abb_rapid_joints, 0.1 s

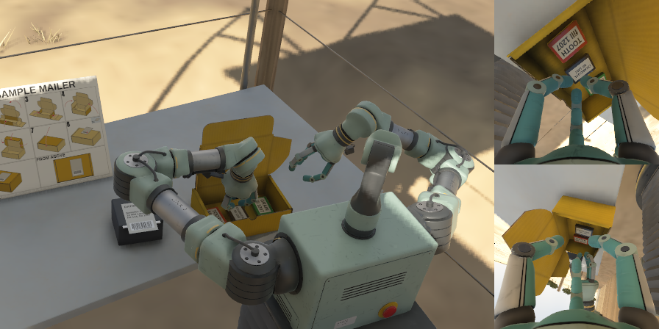R joints 71 53 -56 123 -122 92 65, 479 -154 175, 29 49 -82, -89 45 -5, 44, tips 0 -31 147, 25 15 147, -26 15 147. L joints 91 26 -92 119 -139 98 63, 475 37 104, 31 -14 -94, 95 -2 32, 15, tips 0 16 145, 13 -8 145, -13 -8 145. Torso joints 309. Base. Camera -704 685 1291, 68 -39 -62, -40 -91 12
T_ROB_R: MoveAbsJ [70.9,52.8,-56.4,122.5,-122.0,91.7,64.5], vmax, fine, tool0;
T_ROB_R: g_MoveTo 43.9;
T_ROB_R: Set_thumb [0.0,-30.8,146.8];
T_ROB_R: Set_index [25.5,14.6,147.0];
T_ROB_R: Set_middle [-25.7,14.8,147.0];
T_ROB_L: MoveAbsJ [90.6,26.1,-91.9,119.3,-139.3,97.5,62.6], vmax, fine, tool0;
T_ROB_L: g_MoveTo 14.6;
T_ROB_L: Set_thumb [0.0,15.7,145.3];
T_ROB_L: Set_index [13.1,-7.8,144.8];
T_ROB_L: Set_middle [-12.9,-7.6,145.0];
Set_torso [309.2];
Set_base [0.0,0.0,0.0];

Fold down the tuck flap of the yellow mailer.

T_ROB_R: MoveAbsJ [61.4,57.6,-44.9,112.4,-104.8,80.9,59.6], vmax, fine, tool0;
T_ROB_R: g_MoveTo 81.4;
T_ROB_R: Set_thumb [0.0,-51.8,146.8];
T_ROB_R: Set_index [44.5,25.6,147.0];
T_ROB_R: Set_middle [-44.7,25.8,147.0];
T_ROB_L: MoveAbsJ [87.6,17.8,-95.1,109.9,-144.4,96.7,64.6], vmax, fine, tool0;
T_ROB_L: g_MoveTo 6.5;
T_ROB_L: Set_thumb [0.0,16.7,146.3];
T_ROB_L: Set_index [15.1,-8.8,146.8];
T_ROB_L: Set_middle [-14.9,-8.6,147.0];
Set_base [0.1,0.1,0.0];
